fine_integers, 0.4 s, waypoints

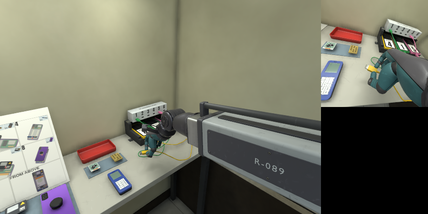R 651 160 827, -2 33 -95, 99 -13 -6, 0, tips 18 34 104, 19 61 104, 7 33 72, -8 29 67, -17 31 58. Base. Camera 108 333 1253, 86 -37 -36, -40 -92 -1
65143,16037,82742,-21682,-18726,-2967,0,1794,3437,10383,1852,6102,10393,677,3270,7241,-812,2881,6656,-1699,3078,5846,0,0,0

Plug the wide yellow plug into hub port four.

71466,11088,83554,-24528,-15417,-3500,0,1791,3928,10091,1952,5402,10093,677,3269,7054,-801,2887,6301,-1599,3078,5746,-14,-13,0
